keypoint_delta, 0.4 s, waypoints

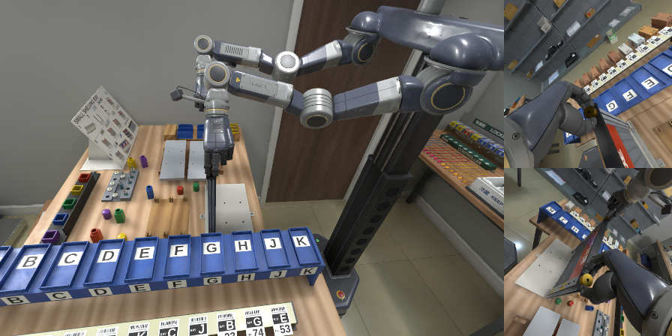R -118 421 850, 0 100 0, 16 0 -99, 20, tips 15 30 124, 24 64 125, 6 66 124, -10 40 63, -21 39 57. L -69 421 533, 0 100 0, -15 0 99, 20, tips 15 -29 124, 24 -64 125, 6 -64 125, -10 -40 63, -21 -39 57. Base. Camera 1610, 6 61 79, 100 -10 0

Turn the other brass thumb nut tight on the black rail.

R500499499515500484488501517t502522492i498488497m499489496r500500496l500501496 L501499500511501485485501515t501485496i498510498m500508498r500499496l500499496 B500500500
